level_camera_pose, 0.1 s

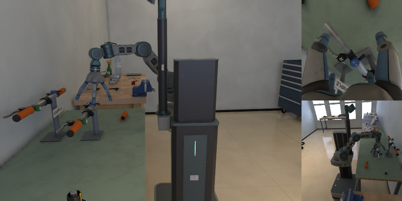R -345 320 1294, -10 99 -7, 21 -5 -98, 160, tips 0 -91 159, 96 0 156, 0 89 159, -96 0 156. Base. Camera 496, -1 26 97, 100 2 0
R414580574490599493521495402160t500500500i500500500m500500500r500500500 B500500500

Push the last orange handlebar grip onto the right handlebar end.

Rt500497499i497500501m500504498r503500501
